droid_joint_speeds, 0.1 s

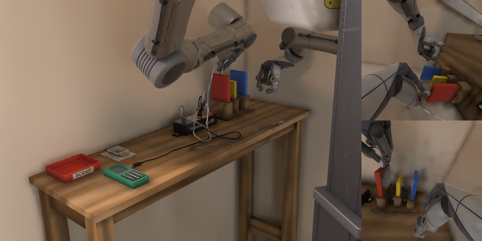R joints 34 17 -22 70 39 -54 13, 750 -143 76, -6 33 -94, 97 24 2, 12, tips 16 31 122, 18 71 124, 7 47 80, -11 44 71. L joints 40 14 -48 83 5 -55 -7, 749 9 173, 54 29 -79, -52 85 -4, 0, tips 17 -43 133, 18 -59 134, 7 -48 68, -11 -46 60. Torso joints 835. Base. Camera -574 415 449, 93 -18 -31, -21 -98 -4

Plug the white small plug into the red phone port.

[0.01, 0.00, 0.00, -0.02, 0.01, 0.00, -0.01, 0.89, 0.000, 0.000, 0.000, 0.000, 0.000, 0.000, 0.000, 0.000, 0.000, 0.000, 0.000, 0.000, 0.00, -0.02, -0.01, -0.09, -0.01, 0.07, 0.00, 1.00, 0.000, 0.000, 0.000, 0.000, 0.000, 0.000, 0.000, 0.000, 0.000, 0.000, 0.000, 0.000, -0.001, 0.000, 0.000, 0.00]
